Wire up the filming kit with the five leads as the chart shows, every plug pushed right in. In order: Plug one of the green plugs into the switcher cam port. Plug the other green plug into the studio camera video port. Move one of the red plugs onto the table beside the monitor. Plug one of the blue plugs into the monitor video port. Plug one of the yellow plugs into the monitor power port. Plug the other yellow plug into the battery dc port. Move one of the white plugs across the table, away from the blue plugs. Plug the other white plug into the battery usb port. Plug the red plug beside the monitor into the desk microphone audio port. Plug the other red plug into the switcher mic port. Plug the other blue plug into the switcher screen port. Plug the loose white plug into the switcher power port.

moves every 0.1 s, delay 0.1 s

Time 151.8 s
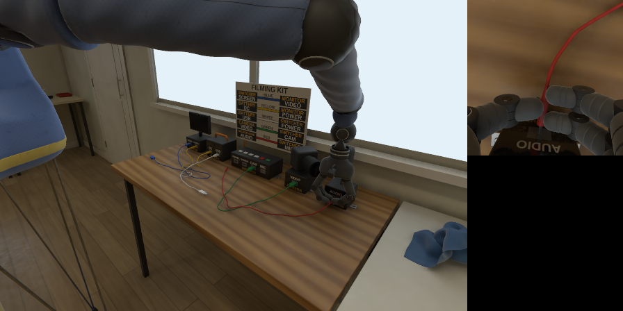C522 R587624439497600497421499561001t500486659i515510660m485509660e534489361

R504496505
R503496505
R504496505
R499498499
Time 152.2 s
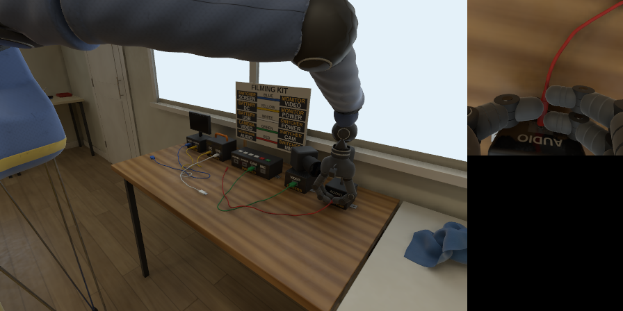C522 R589624440497600497421499561001t500486659i515510660m485509660e535489363

R498497499
hold
hold
hold
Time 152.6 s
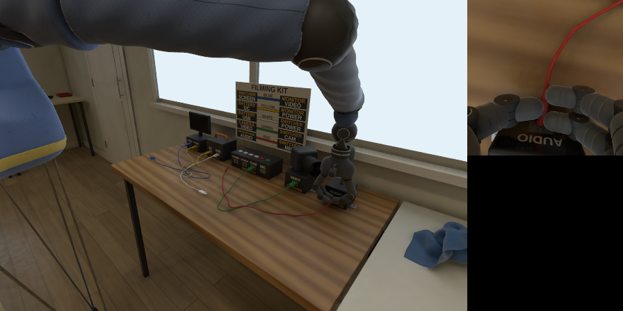C522 R589624440497600497421499562001t500487659i515510660m485509660e535489362

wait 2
R499497501
R501497503
R502497504
R503497506
R505497506
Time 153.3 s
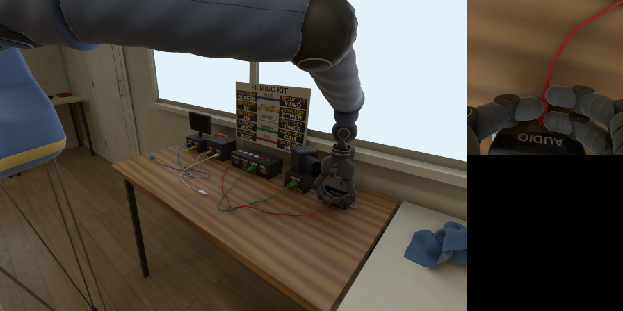C522 R589624440497600497421499562001t500487659i515510660m485510660e535490363

R505496507
R504497506
hold
R503496505
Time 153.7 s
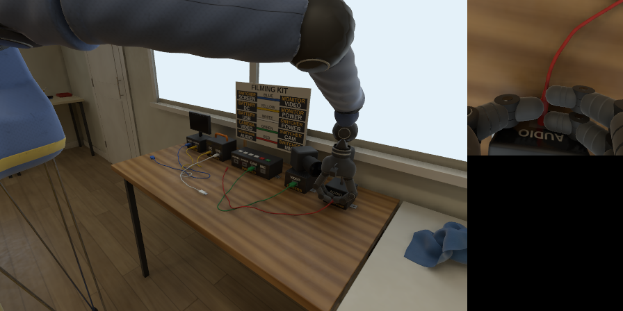C522 R590624441497600497421500562001t500487659i515510660m485510660e535490365

hold
hold
R501496503
R499496501t500514491m500487493
